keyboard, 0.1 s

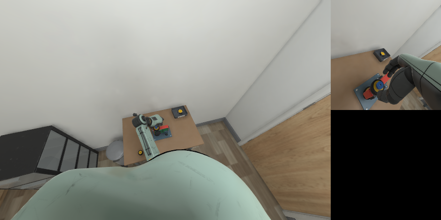R -81 820 442, -2 100 3, 77 0 63, 55, tips 20 19 148, 31 94 150, 8 94 150, -13 48 79. Base. Head 26 54. Camera 1024, 0 81 59, 100 0 0

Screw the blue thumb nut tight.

> r15 s2 i3 q2 z10 middle 0 1 0
